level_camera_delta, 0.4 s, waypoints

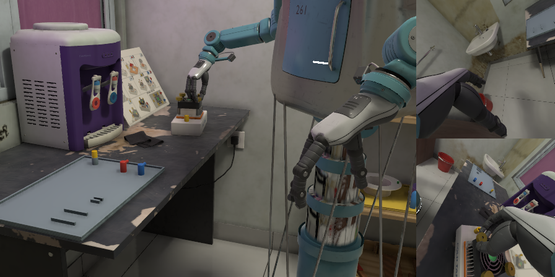R -32 322 1491, 1 100 0, -70 1 -71, 17, tips 14 30 124, 24 63 125, 7 62 125. L 177 241 531, 0 100 0, 90 0 43, 96, tips 15 12 123, 21 -106 124, 4 -106 125. Base. Camera 1163, 1 31 95, 100 -2 0

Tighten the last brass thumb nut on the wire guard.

R502501499500596500485t504514497i499495498m500496498 L500500500 B500500500
